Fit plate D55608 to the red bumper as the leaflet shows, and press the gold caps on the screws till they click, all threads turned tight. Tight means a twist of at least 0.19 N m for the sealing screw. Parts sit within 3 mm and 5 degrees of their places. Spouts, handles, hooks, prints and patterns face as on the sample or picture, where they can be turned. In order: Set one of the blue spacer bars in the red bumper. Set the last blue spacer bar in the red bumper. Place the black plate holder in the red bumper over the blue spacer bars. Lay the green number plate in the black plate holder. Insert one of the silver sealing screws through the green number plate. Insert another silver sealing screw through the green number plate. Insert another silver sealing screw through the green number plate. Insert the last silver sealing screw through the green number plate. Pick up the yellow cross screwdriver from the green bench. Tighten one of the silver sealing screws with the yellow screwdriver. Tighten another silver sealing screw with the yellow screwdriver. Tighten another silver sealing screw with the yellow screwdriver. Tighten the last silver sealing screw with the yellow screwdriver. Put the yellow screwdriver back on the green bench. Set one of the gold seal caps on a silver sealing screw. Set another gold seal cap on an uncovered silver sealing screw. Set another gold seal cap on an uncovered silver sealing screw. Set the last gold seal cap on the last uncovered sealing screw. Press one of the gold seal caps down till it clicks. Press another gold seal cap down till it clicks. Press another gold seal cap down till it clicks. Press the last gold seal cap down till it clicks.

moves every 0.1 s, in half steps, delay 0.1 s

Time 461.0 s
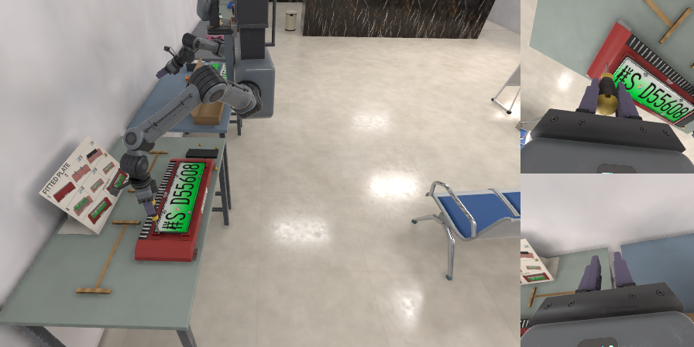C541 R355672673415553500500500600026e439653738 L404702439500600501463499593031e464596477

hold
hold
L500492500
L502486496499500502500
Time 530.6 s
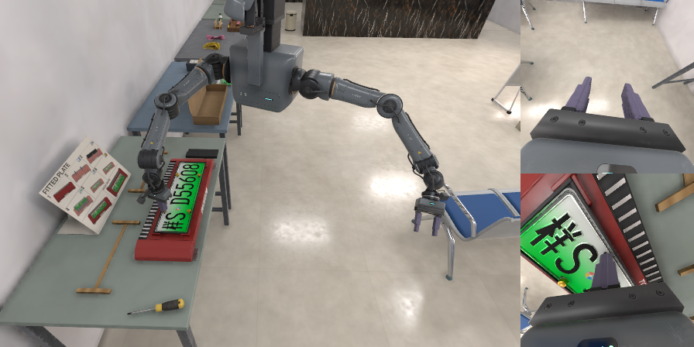C541 R396751482501600502407500537000e402654549 L668729436476561425405500530056e639642533

R502502501
R511492501499498502500
R525482499500496500500
R542480497498492499500
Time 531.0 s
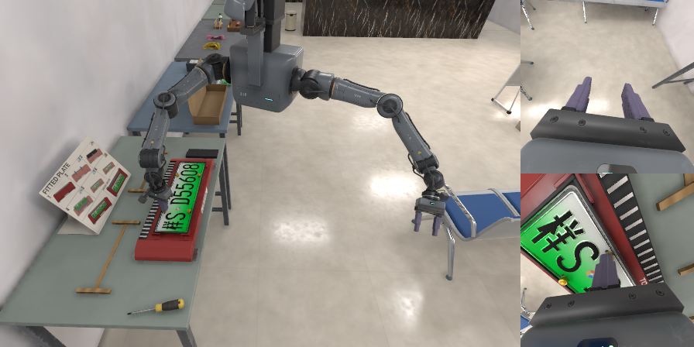C541 R398750483500600501407500536000e401654549 L669729436476561425405500530056e639642533

R559486498498488499500
R574494499500486500500e508484493
R584500497500484500500e519486480
R577504498500484500500
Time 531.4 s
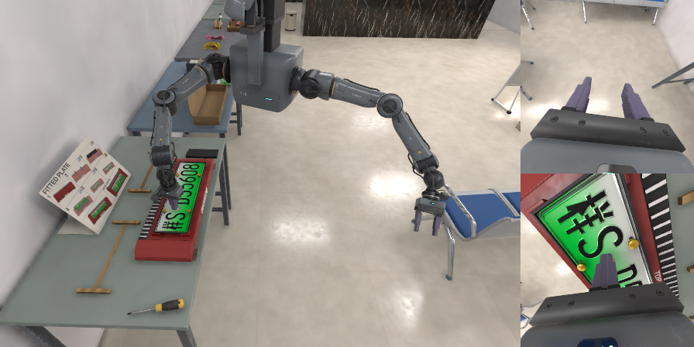C541 R412747482500600500404500527000e401651549 L668729436476561425405500530056e639642533

R560508501500488500500
R540506500500492500500
R523506498500494500500
R512504499
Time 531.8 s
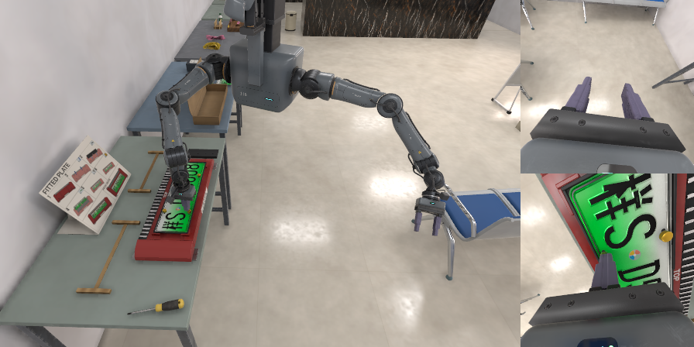C541 R424748482500600500402500519000e404651547 L669729436476561425405500530056e639642533

R502502501
hold
hold
R500508500
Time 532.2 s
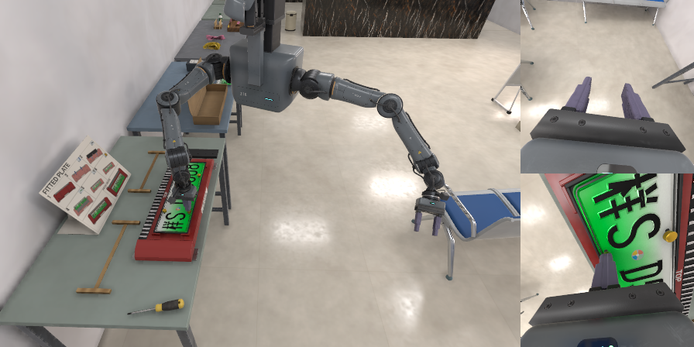C541 R424748482500600500402500518000e405651546 L668729436476561425405500530056e639642533

R498516499
R498516499
R500512500
R499516502
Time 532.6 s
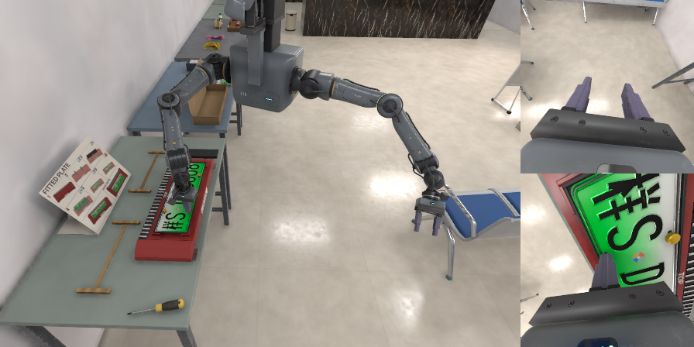C541 R424750482500600500402500518000e406652546 L668729436476561425405500530056e639642533

R499522502
R499526502
R499528502
hold
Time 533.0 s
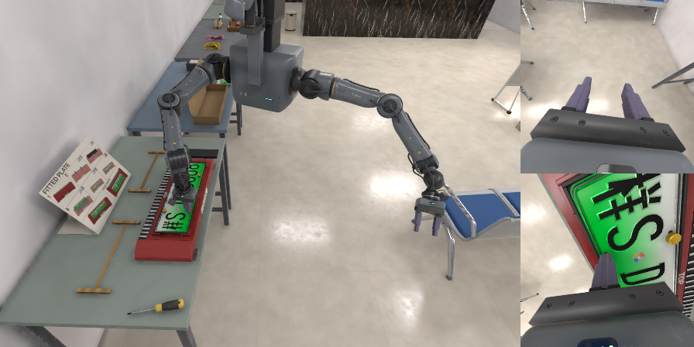C541 R424751482500600501402500518000e406653546 L668729436476561425405500531056e639642533

hold
R499524502
R499520502
R499512502
R499502502
R500490513498502499500
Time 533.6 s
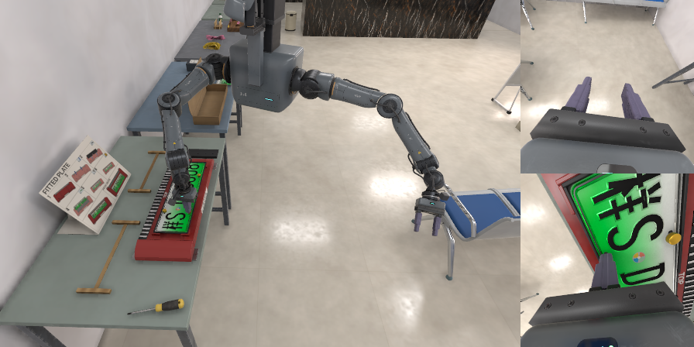C541 R424751482500600501402500518000e406653546 L668729436476561425405500530056e639642533

R500480527
R498480544500502500500
R501486561500504500500
R503494582500506500500
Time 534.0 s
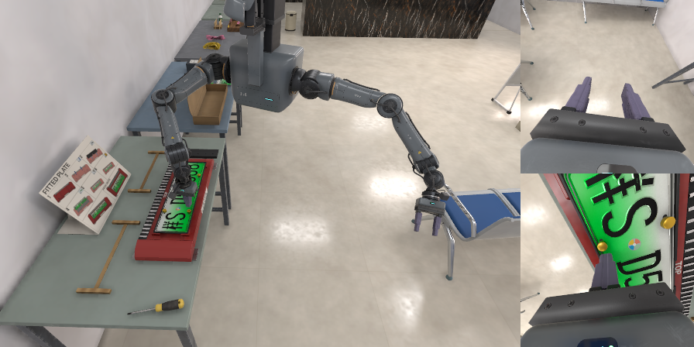C541 R424747489500600500402500519000e399651550 L668729436476561425405500531056e639642533

R502498595500506500500
R502500599502506501500e443494561
R502500597503506499500e451480554
R504502598501506498500e454484555
